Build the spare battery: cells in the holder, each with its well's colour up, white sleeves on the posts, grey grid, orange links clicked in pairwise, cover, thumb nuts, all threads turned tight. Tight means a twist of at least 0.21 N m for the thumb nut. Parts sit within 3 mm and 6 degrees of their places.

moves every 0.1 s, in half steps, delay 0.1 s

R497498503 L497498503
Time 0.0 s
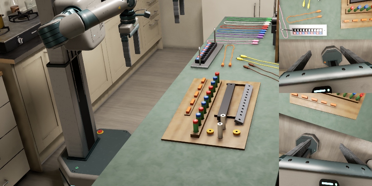C528 R474677664500600500472500404128e400623624 L536670771500600500472500404128e527614855

B502496496
B507487485
B515474471
B521461459
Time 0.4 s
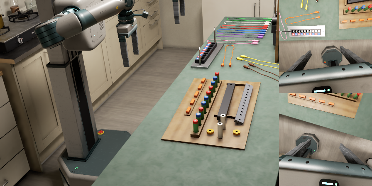C528 R471676660500600499469499405128e398623621 L536670765500600499469499405128e529614850

R500506486 B525452450
L497500489 B527447445
B527447443
B525451447
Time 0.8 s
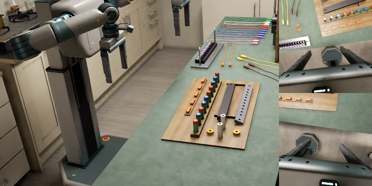C528 R454678624500600501455500411128e378623601 L535670718500600500455500411128e540614809

B521459455
B516469466
B510481479
B505492490
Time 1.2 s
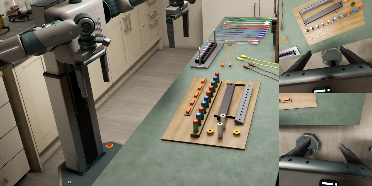C528 R436677600500600501445501417128e355623585 L528670683500600501445501417128e544614770

B508493488
B518484476
B529473461
B537464451
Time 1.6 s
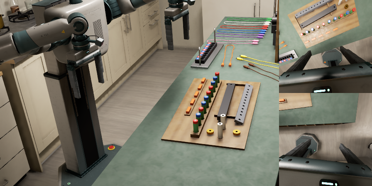C528 R430675594500600499440499420128e349623580 L526669673500600499440499420128e546614756

B542458444
B543457442
B540460445
B534466452
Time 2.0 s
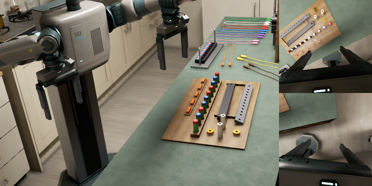C528 R408678562500600501428501431128e327623567 L516670623500600501428500431128e550614708

B526474462
B517483475
hold
hold
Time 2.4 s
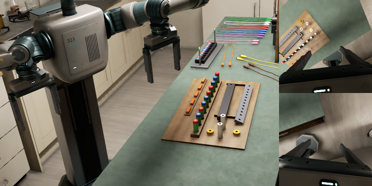C528 R392677548500600501421501438128e310623559 L505670599500600501421501438128e548614675

hold
hold
hold
hold
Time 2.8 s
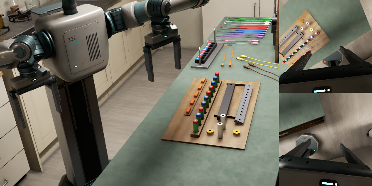C528 R393676550500600500421500438128e310623559 L506670601500600500421500438128e548614674

hold
hold
hold
hold
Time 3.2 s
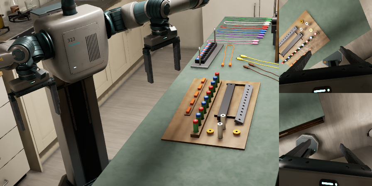C528 R393677549500600500421500438128e310623559 L506670600500600500421500438128e547614673

hold
hold
L507502515500494500497
L518504531500486500492
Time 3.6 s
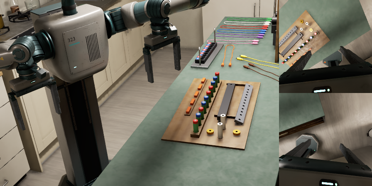C528 R393677549500600500421500438128e310623559 L506670600500600500421500438126e547614674

L532508553500474500500
L544512570500464500494
L554516582500456500500
L559518589500450500493
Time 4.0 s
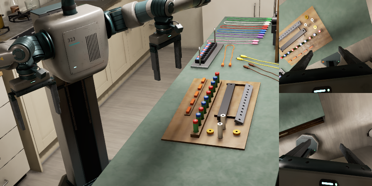C528 R393677549500600500421500438128e310623559 L511671608500600500431500428114e551615680

L559520592500448500500e539512601
L560520593500448500494e535512602
L560520593500450500500e531514604
L561518595500450500494e526518603
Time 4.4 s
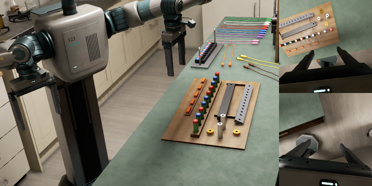C528 R393677549500600500421500438128e310623559 L520675622500600500454500411101e557617696

L561520595501450501500e522520604
L560520593501448501494
L560520593500448500500
L560520593501448499494
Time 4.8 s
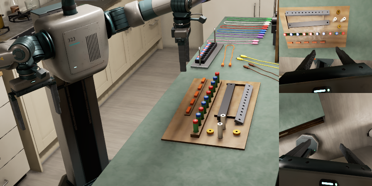C528 R393677549500600500421500438128e310623559 L530678636500600500480500402089e561620713

L559518595501450499500
L559518595500450500493
L559518595500450500500
L560520593500448500494e492526601
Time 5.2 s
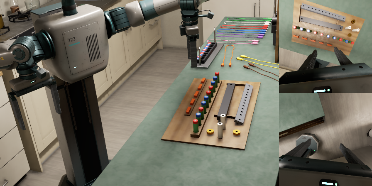C528 R393677549500600500421500438128e310623559 L540681651500600500508500400076e562624730

L560520593501448499500
L560520593501448499494
L559520592500450500500
L559520592500450500494
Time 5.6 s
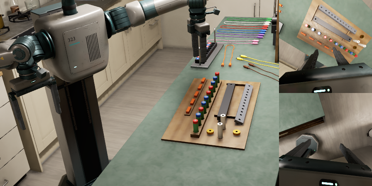C528 R393677549500600500421500438128e310623559 L549685665500600500535500407064e561629747

L559522592500450500500
L559526592500448500494
L559530592501448499500
L556536589501448499494
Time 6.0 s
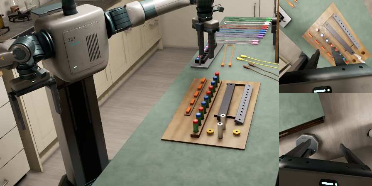C528 R393677549500600500421500438128e310623559 L559688679500600499560499420052e557635762

L554542585501450499500
L551550582500450500493
L547562575500450500500
L540574566500450500496
